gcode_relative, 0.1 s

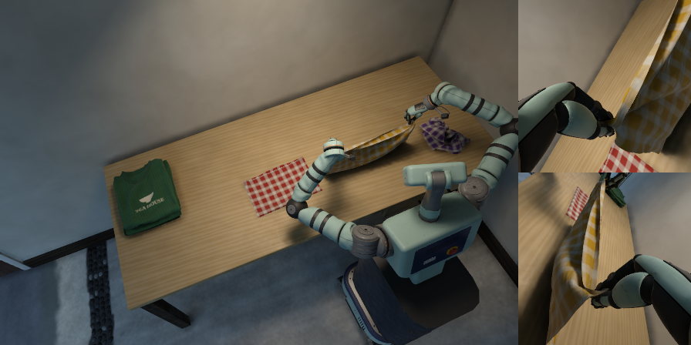R 520 -239 1037, 3 -1 -100, 45 90 0, 0, tips 13 36 105, 19 41 105, 4 38 105. L 521 147 1036, 4 -2 -100, -91 42 -5, 0, tips 7 -37 104, 18 -38 104, 2 -42 107. Base. Camera -220 658 2394, 50 -12 -86, -38 -92 -9

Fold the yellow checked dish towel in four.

T1 G91 G1 X-3.5 Y-3.2 Z3.5
T2 G91 G1 X-3.5 Y0.6 Z4.0
